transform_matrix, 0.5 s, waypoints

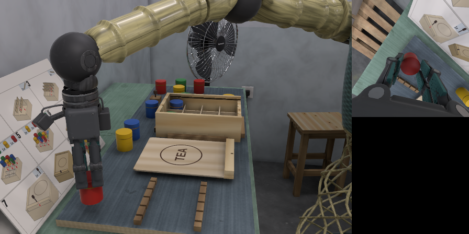R 939 231 115, 1 0 -100, 8 -100 0, 43. Base. Camera 857 827 469, -14 -91 -38, -99 16 -1
matrix: 0.997 0.078 0.007 0.939 0.078 -0.997 0.000 0.231 0.007 0.001 -1.000 0.115; gripper: 0.043
base: 0.000 0.000 0.000

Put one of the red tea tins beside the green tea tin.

matrix: 0.997 0.077 0.006 0.912 0.077 -0.997 0.000 0.182 0.006 0.000 -1.000 0.188; gripper: 0.034
base: 0.000 0.000 0.001
